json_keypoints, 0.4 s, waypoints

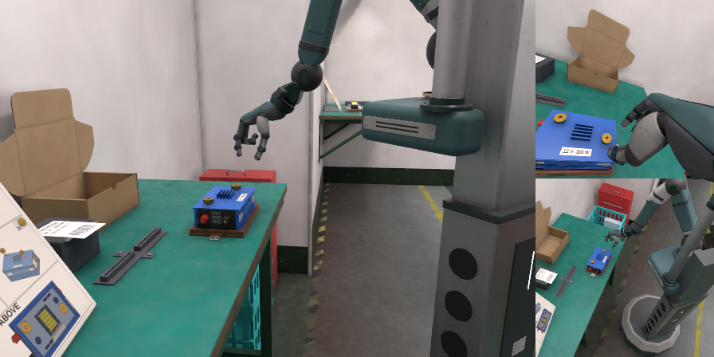R 375 339 162, -7 28 -96, 91 41 5, 26, tips 15 19 124, 15 75 126, 7 43 74. Base. Camera -556 841 376, 83 -50 -26, -52 -86 -1
{"arm": {"points": [383.8, 305.3, 276.8, 354.6, 330.0, 160.8, 396.1, 348.4, 163.2], "thumb": [14.8, 18.6, 124.2], "index": [15.1, 75.0, 125.6], "middle": [6.5, 43.2, 73.8]}, "base": [0.0, 0.0, 0.000]}

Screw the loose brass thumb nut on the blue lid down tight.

{"arm": {"points": [349.5, 269.7, 312.0, 320.3, 294.2, 196.0, 361.8, 312.5, 198.3], "thumb": [14.6, 18.3, 124.2]}, "base": [-0.1, 0.0, 0.000]}
